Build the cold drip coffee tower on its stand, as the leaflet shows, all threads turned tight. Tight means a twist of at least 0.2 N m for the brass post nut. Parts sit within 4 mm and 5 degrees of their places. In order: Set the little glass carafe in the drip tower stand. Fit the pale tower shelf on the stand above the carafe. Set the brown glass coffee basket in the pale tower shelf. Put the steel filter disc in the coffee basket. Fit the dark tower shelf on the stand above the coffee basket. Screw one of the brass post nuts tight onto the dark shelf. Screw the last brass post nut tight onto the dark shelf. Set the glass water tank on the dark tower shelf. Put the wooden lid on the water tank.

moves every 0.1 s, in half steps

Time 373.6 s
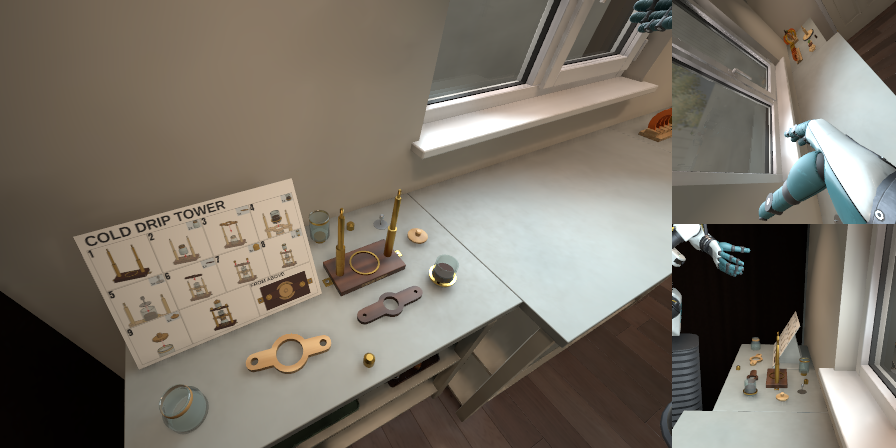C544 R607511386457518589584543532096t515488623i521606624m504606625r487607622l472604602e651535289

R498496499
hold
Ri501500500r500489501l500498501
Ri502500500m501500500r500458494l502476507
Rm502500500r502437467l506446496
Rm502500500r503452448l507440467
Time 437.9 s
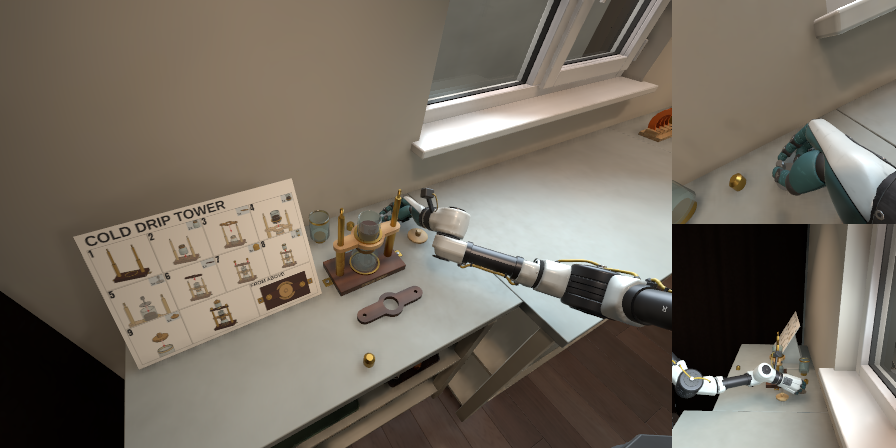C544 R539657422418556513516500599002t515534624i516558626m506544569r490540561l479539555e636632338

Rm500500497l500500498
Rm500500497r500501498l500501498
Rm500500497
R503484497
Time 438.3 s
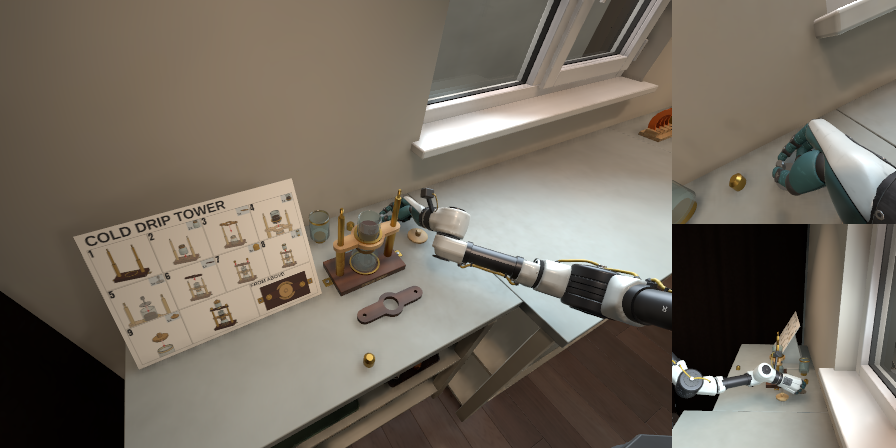C544 R539657422418556513516500599003t515534624i516558626m506544565r490540558l479540553e636632338

R503466497r499501499l500501499
R500440494
R496418487
R493402475500502500500
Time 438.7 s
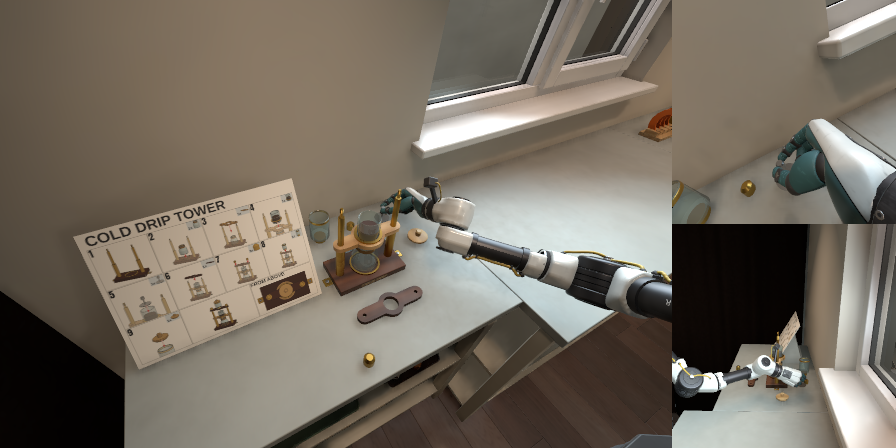C544 R539646421418555513516500599002t515534624i516558626m506544565r490541558l478541552e638629341

R490390465500504500500
R487384458500506500500
R485380456t501508498i501492497r500501499
R485380456500504500500t501509498i502491497m500501499
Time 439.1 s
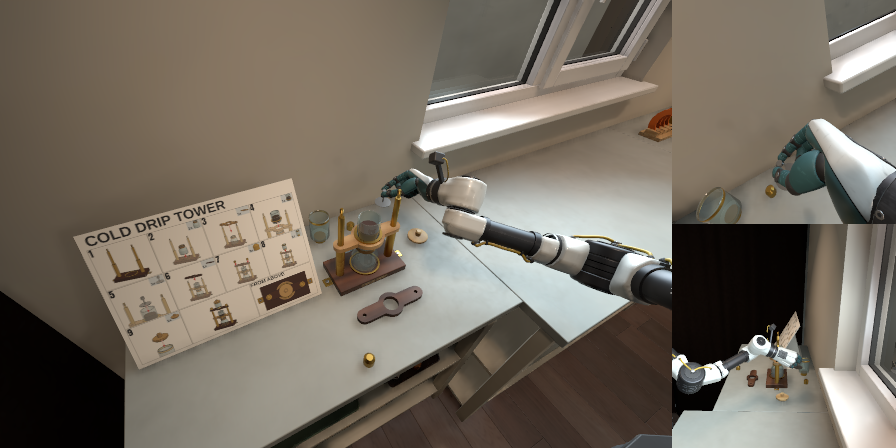C544 R536624413418555516520500598003t515534624i516558626m506544565r490542557l478541552e640622345

R485380456500506500500t501510497i502490496r500501499
R484382453500506500500m500501499r500501499l500501499
R483386449500506500500i501491497m500500499
R477396438502508499500
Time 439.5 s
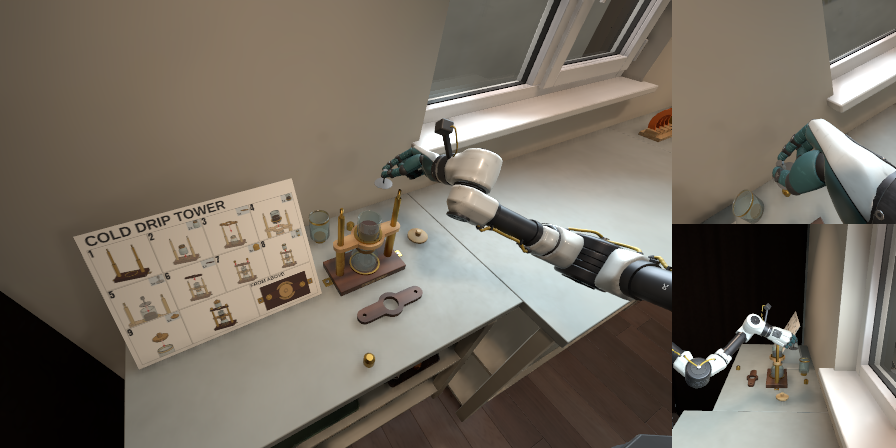C544 R533603405419555520524500597003t515534624i516558625m506545563r490543556l478542551e632620347

R472410421502510499500t501509497i501492497
R466446406500512500500t501510497i501490496
R461492397500514500500i501490497
R463532405500514500500
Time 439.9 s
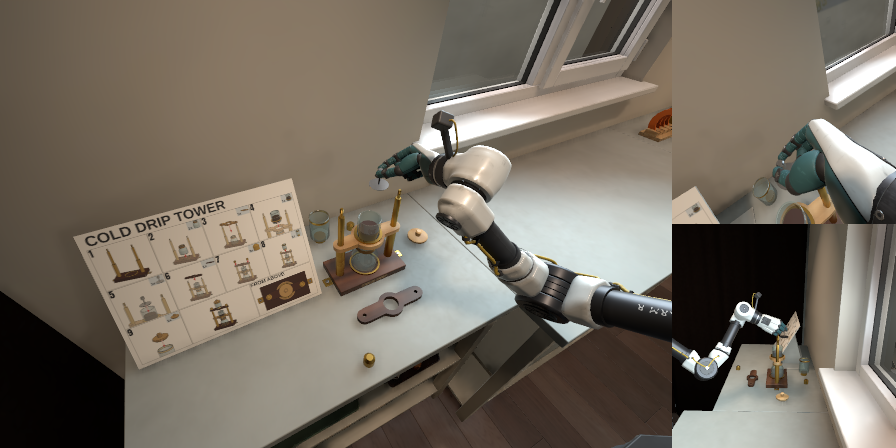C544 R527596388421556526532500595002t515534624i516558625m506545563r490543556l478542551e608628334

R470550421500510500500
R482552445500506500500
R491546469500504500500t501506499i501493498
R498532486t501504499i501495498m500500501r500500501l501499501
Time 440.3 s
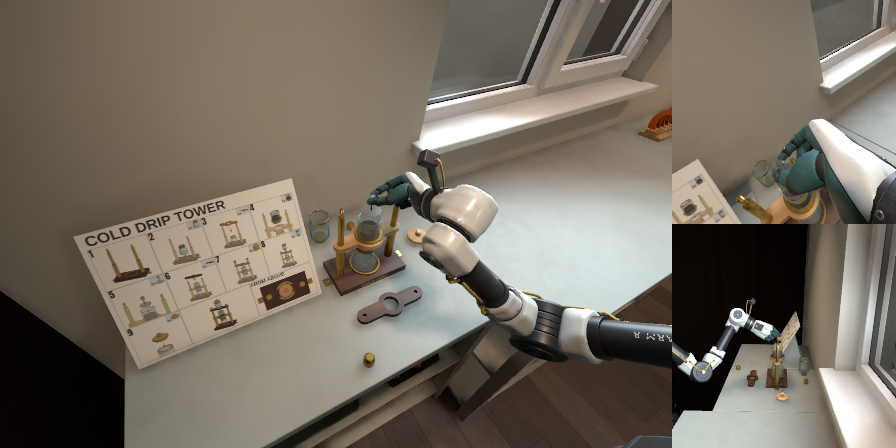C544 R523605379422556530536500593003t515534624i516558626m506545563r490543556l478542551e602637319

Rm500499503r500499502l501499502
R501502496i501496499r500499503l501499503
Rm500499503
R501498498
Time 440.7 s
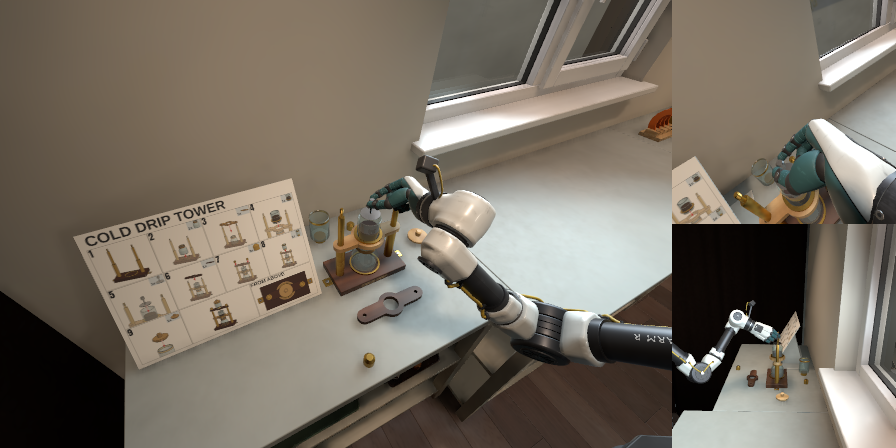C544 R523607378422556530536500593003t516534624i516559626m506544566r490542559l479541554e602638318

hold
hold
hold
R501498498
R501502498501500498500
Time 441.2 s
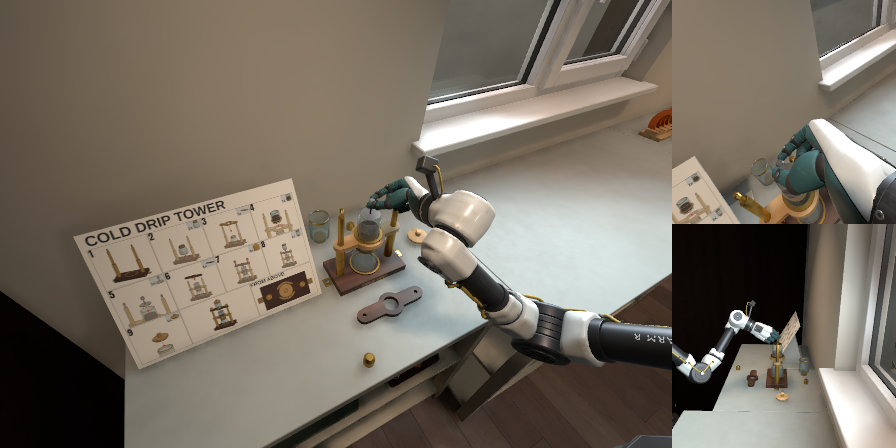C544 R523607378422556530536500593003t516534624i516559626m506544567r490542559l479541554e603638318

R501506498
R501508498
R501508498
R502506499
